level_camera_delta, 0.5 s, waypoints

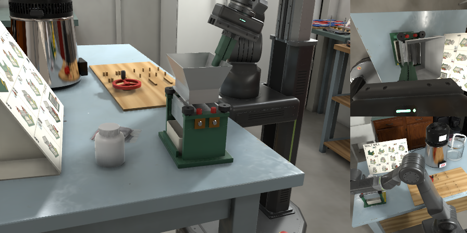R 106 214 895, -35 93 -10, -89 -37 -26, 1. Base. Camera 1256, 1 36 93, 100 -3 0

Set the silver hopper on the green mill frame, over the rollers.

R499508498500500500499 B500500500
